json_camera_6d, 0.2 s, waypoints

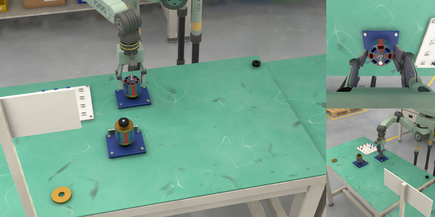R -111 -98 1620, 0 75 67, -98 14 -15, 67. Base. Camera 1088, 0 -75 -67
{"arm": {"position": [-0.111, -0.098, 1.620], "rotation": [0.203, 0.651, -0.731, -0.979, 0.137, -0.151], "gripper": 0.067}, "base": [0.000, 0.000, 0.000]}

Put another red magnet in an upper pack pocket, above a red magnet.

{"arm": {"position": [-0.111, -0.103, 1.616], "rotation": [0.203, 0.651, -0.731, -0.979, 0.137, -0.150], "gripper": 0.073}, "base": [0.000, 0.000, 0.000]}
